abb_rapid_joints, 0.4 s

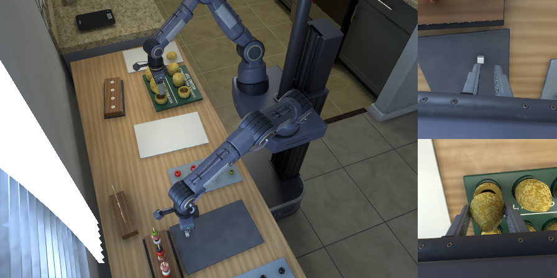R joints 7 33 10 91 -30 60 18, 506 -235 105, 0 0 -100, -1 -100 0, 55. L joints 19 56 -5 43 -15 74 -27, 610 447 62, 0 -1 -100, -15 -99 1, 21. Torso joints 535. Base. Camera 721 954 1191, -23 -58 -78, -93 37 0
T_ROB_R: MoveAbsJ [6.6,33.4,9.9,90.8,-29.5,60.4,18.2], vmax, fine, tool0;
T_ROB_R: g_MoveTo 54.5;
T_ROB_L: MoveAbsJ [19.1,55.7,-5.1,43.4,-14.6,74.1,-27.1], vmax, fine, tool0;
T_ROB_L: g_MoveTo 21.5;
Set_torso [535.1];
Set_base [0.0,0.0,0.0];

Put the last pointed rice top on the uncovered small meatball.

T_ROB_R: MoveAbsJ [6.6,33.4,10.0,90.8,-29.5,60.4,18.1], vmax, fine, tool0;
T_ROB_R: g_MoveTo 52.9;
T_ROB_L: MoveAbsJ [20.7,58.6,-5.2,39.4,-14.4,74.4,-27.6], vmax, fine, tool0;
Set_base [0.0,-0.2,0.0];
